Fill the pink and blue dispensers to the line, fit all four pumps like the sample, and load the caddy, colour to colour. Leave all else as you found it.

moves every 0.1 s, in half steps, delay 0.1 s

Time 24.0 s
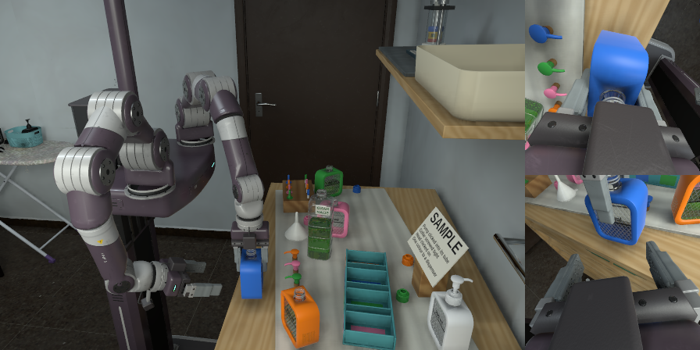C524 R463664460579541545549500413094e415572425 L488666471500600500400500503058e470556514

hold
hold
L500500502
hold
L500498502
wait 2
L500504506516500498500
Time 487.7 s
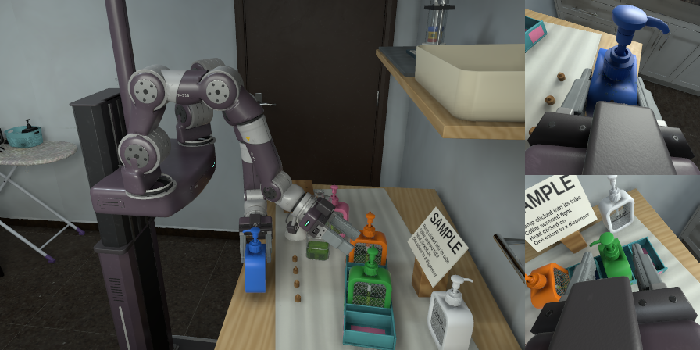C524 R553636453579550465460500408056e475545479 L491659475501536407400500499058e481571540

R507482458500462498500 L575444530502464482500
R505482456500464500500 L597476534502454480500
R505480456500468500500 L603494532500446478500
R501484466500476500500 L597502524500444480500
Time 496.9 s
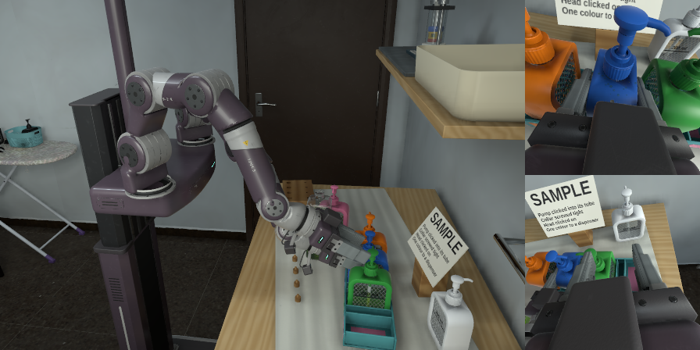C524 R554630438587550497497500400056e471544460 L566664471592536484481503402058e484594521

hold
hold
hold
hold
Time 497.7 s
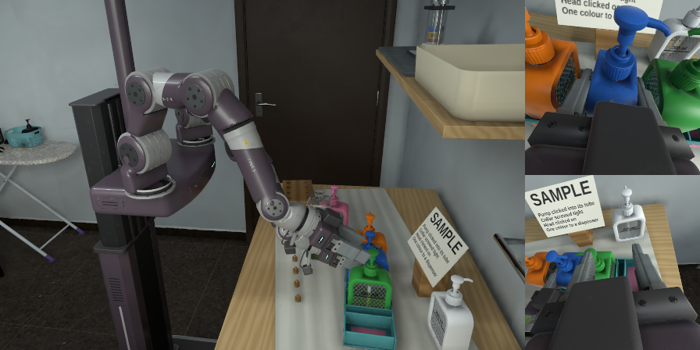C524 R554630438587550497497500400056e471544460 L566664471592536484481503402058e484594521

hold
hold
hold
hold
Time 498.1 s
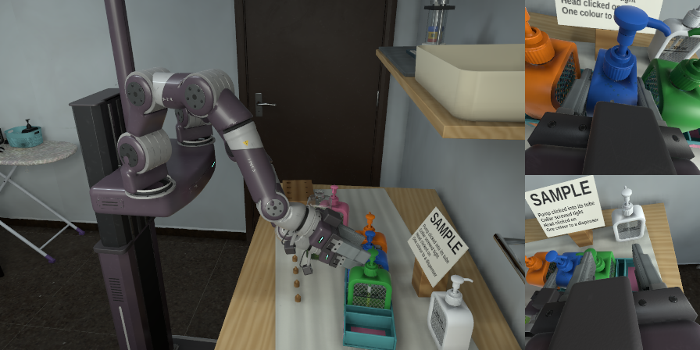C524 R554630438587550497497500400056e471544460 L566664471592536484481503402058e484594521

hold
hold
hold
hold
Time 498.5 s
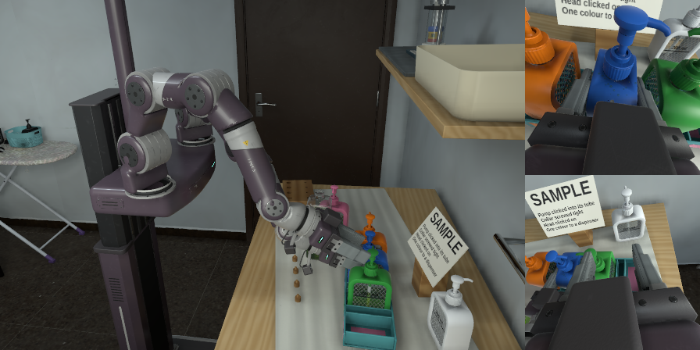C524 R554630438587550497497500400056e471544460 L566664471592536484481503402058e484594521

hold
hold
hold
hold
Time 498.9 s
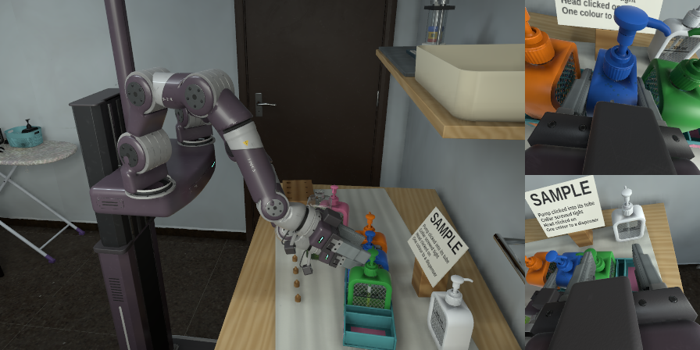C524 R554630438587550497497500400056e471544460 L566664471592536484481503402058e484594521

hold
hold
hold
hold
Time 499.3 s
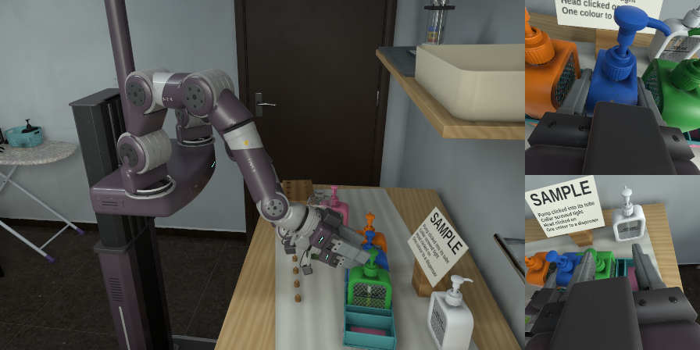C524 R554630438587550497497500400056e471544460 L566664471592536484481503402058e484594521

hold
hold
hold
hold
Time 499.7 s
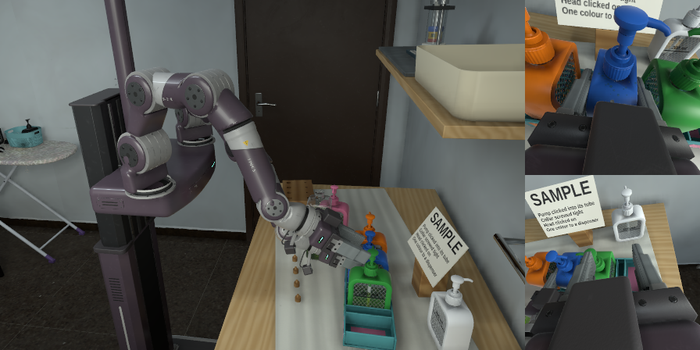C524 R554630438587550497497500400056e471544460 L566664471592536484481503402058e484594521

hold
hold
hold
hold
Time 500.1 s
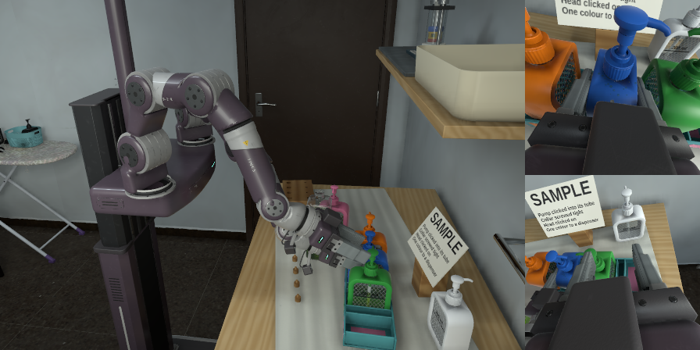C524 R554630438587550497497500400056e471544460 L566664471592536484481503402058e484594521

hold
hold
hold
hold
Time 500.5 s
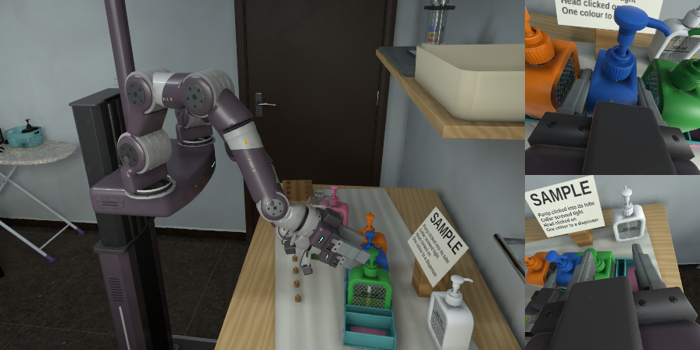C524 R554630438587550497497500400056e471544460 L566664471592536484481503402058e484594521

hold
hold
hold
hold
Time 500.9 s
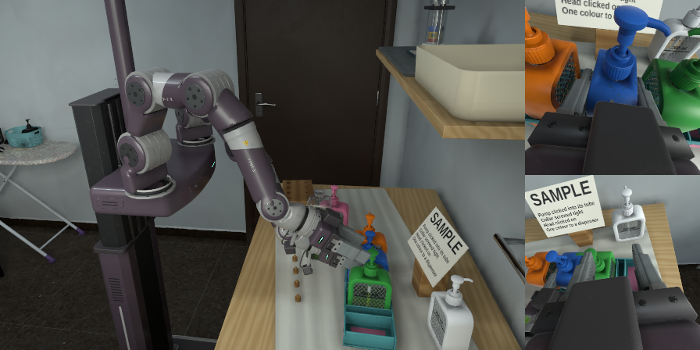C524 R554630438587550497497500400056e471544460 L566664471592536484481503402058e484594521

hold
hold
hold
hold
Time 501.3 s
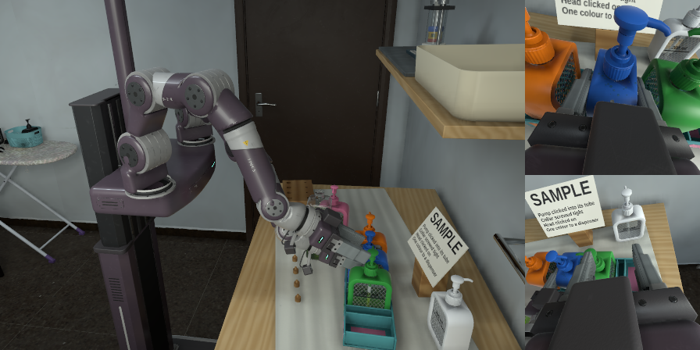C524 R554630438587550497497500400056e471544460 L566664471592536484481503402058e484594521

hold
hold
hold
hold
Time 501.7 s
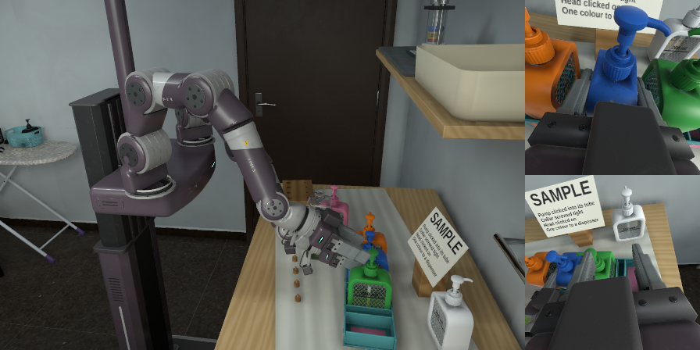C524 R554630438587550497497500400056e471544460 L566664471592536484481503402058e484594521

hold
hold
hold
hold
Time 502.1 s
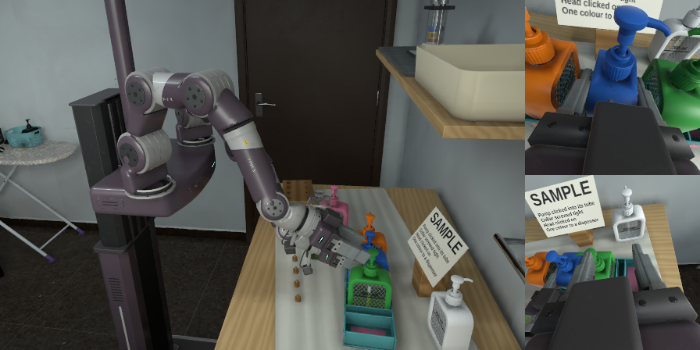C524 R554630438587550497497500400056e471544460 L566664471592536484481503402058e484594521

hold
hold
hold
hold
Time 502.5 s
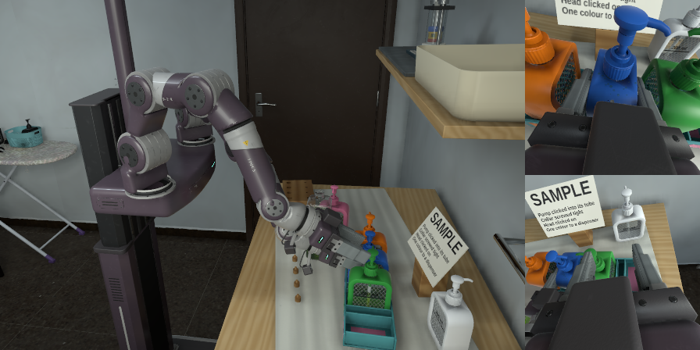C524 R554630438587550497497500400056e471544460 L566664471592536484481503402058e484594521

hold
hold
hold
hold
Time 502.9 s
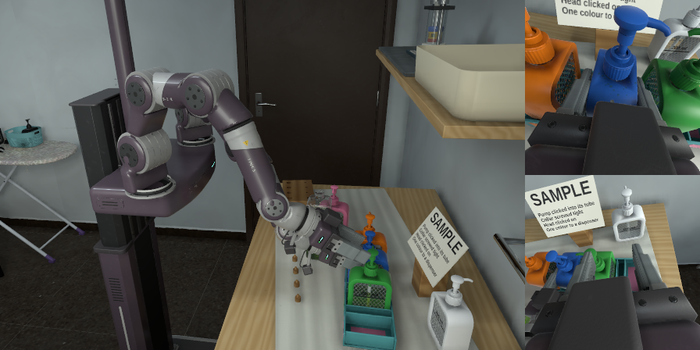C524 R554630438587550497497500400056e471544460 L566664471592536484481503402058e484594521

hold
hold
hold
hold
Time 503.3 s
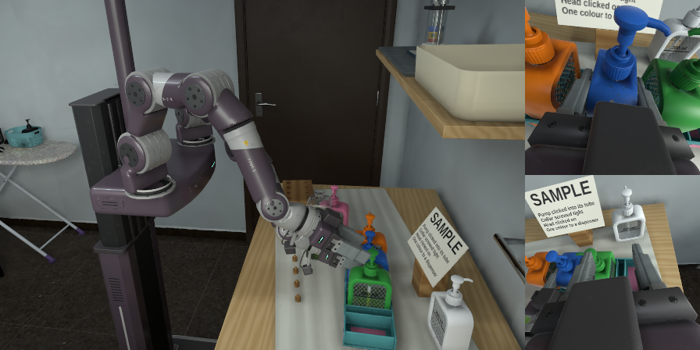C524 R554630438587550497497500400056e471544460 L566664471592536484481503402058e484594521

hold
hold
hold
hold
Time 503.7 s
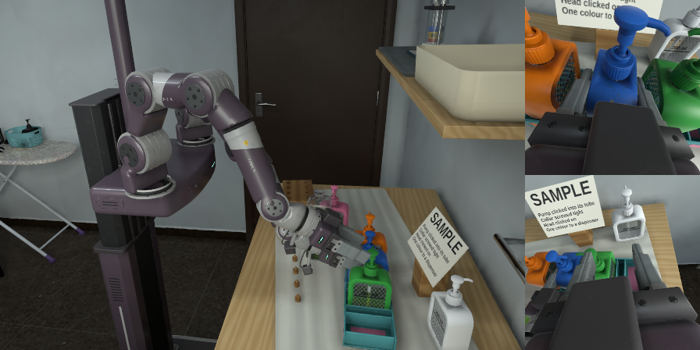C524 R554630438587550497497500400056e471544460 L566664471592536484481503402058e484594521

hold
hold
hold
hold
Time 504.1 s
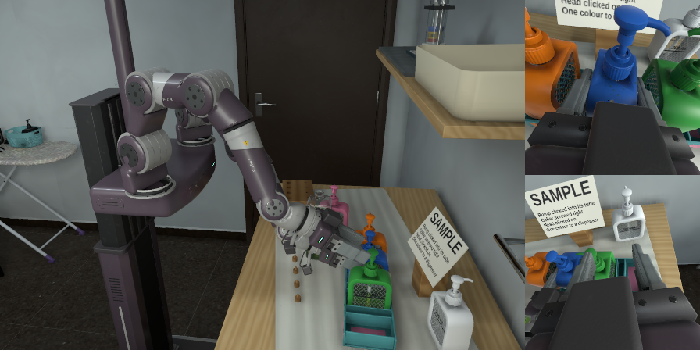C524 R554630438587550497497500400056e471544460 L566664471592536484481503402058e484594521

hold
hold
hold
hold
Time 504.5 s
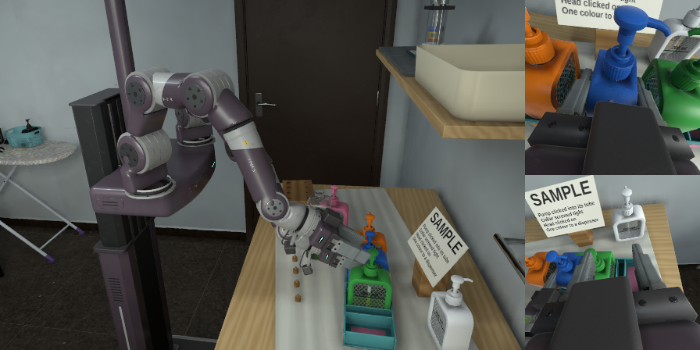C524 R554630438587550497497500400056e471544460 L566664471592536484481503402058e484594521

hold
hold
hold
hold
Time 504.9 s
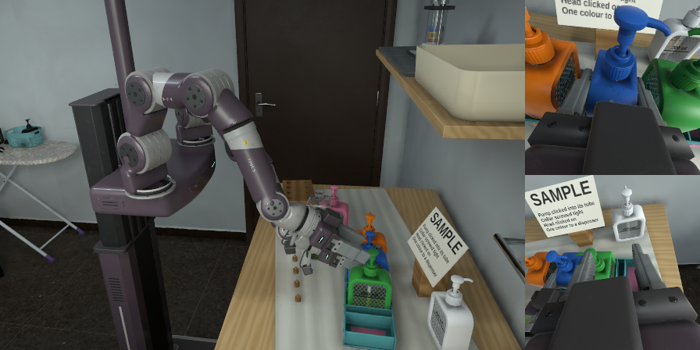C524 R554630438587550497497500400056e471544460 L566664471592536484481503402058e484594521

hold
hold
hold
hold
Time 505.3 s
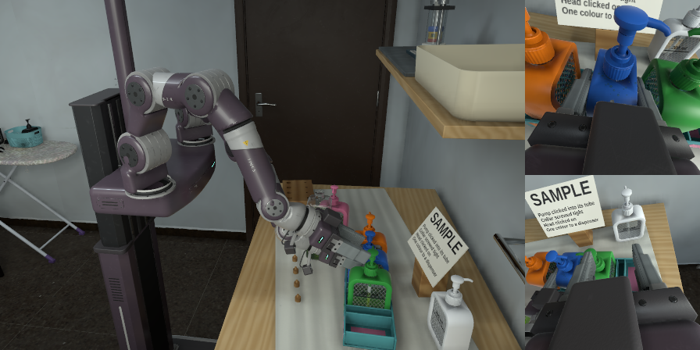C524 R554630438587550497497500400056e471544460 L566664471592536484481503402058e484594521

hold
hold
hold
hold
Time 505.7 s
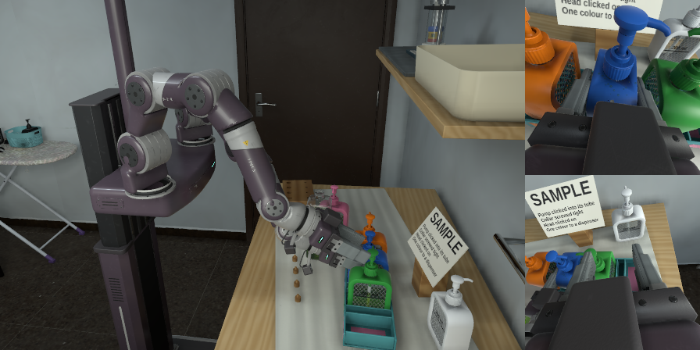C524 R554630438587550497497500400056e471544460 L566664471592536484481503402058e484594521

hold
hold
hold
hold
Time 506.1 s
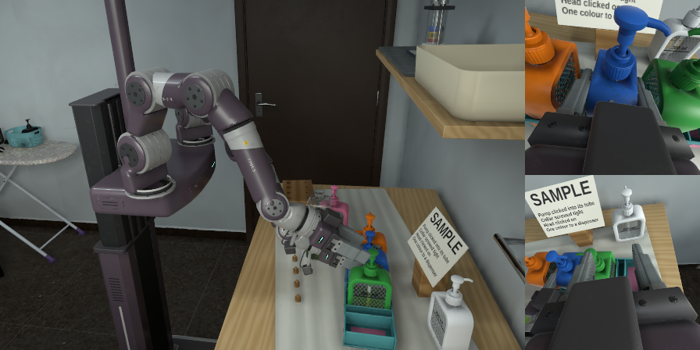C524 R554630438587550497497500400056e471544460 L566664471592536484481503402058e484594521

L498504504498500500514
hold
hold
hold
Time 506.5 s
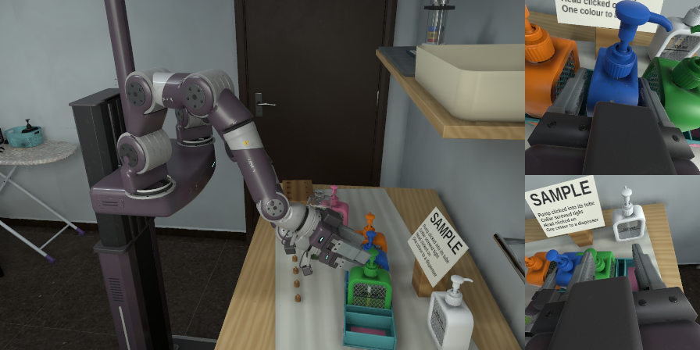C524 R554630438587550497497500400056e471544460 L566664471592536483481502402072e484595521

hold
L480492506
L454482509
L430472512
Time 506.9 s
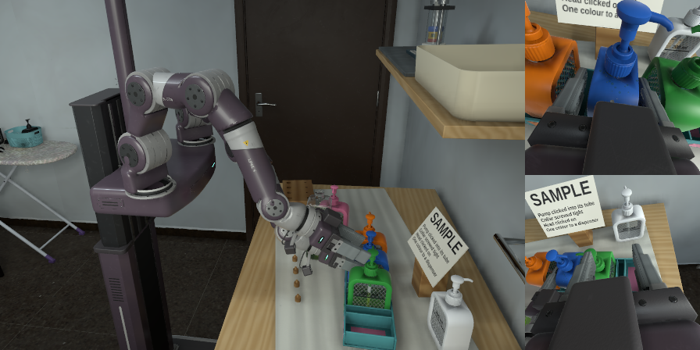C524 R554630438587550497497500400056e471544460 L565664472592536483481502402072e483594521

Re500502500 L412464516e456440499
L425448522496500506500
L455426531486500516500
L485416540477502524500
